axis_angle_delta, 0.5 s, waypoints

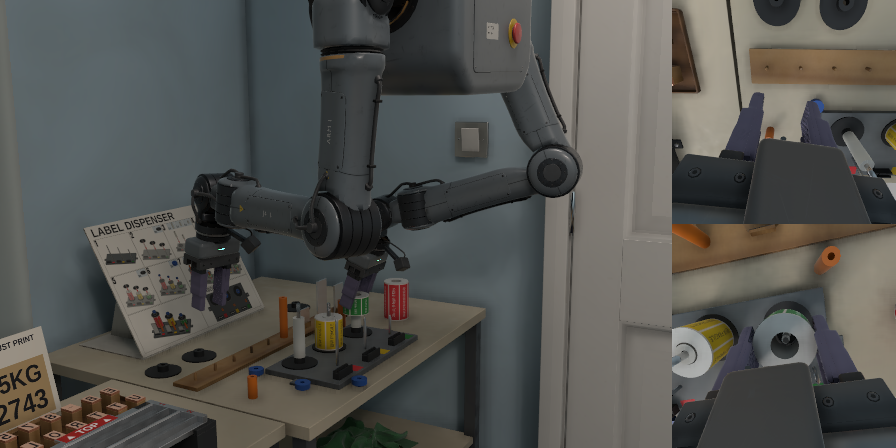R 313 -217 871, 35 0 -94, 0 -100 0, 56. L 425 133 939, 14 0 -99, -17 -98 -2, 40. Base. Camera -547 1247 1347, 52 -84 -18, -85 -52 -2

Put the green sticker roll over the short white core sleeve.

right position: 0.0 -0.1 -1.2; rotation: 0.51 -0.22 0.83 0.3; gripper: 4.6
left position: 0.0 -0.1 0.0; rotation: -0.34 -0.68 0.65 0.2
